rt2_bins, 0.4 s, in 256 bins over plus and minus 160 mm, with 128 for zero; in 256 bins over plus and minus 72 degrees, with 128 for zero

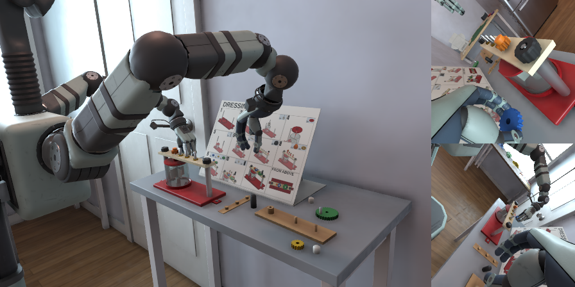R 411 -384 230, 1 0 -100, 17 98 0, 27, tips 13 19 104, 20 59 105, 5 59 105, -8 34 55. L 563 64 78, 0 0 -100, 7 100 0, 30, tips 13 -18 104, 20 -61 105, 6 -62 105, -8 -36 47. Base. Camera -184 -902 469, 66 70 -27, 72 -69 -7

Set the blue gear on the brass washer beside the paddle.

0 128 128 128 128 128 128 170 128 128 128 128 128 128 128 128 128 128 128 128 103 105 173 128 128 170 207 128 125 127 128 129 128 128 129 128 128 128 128 128 128 128
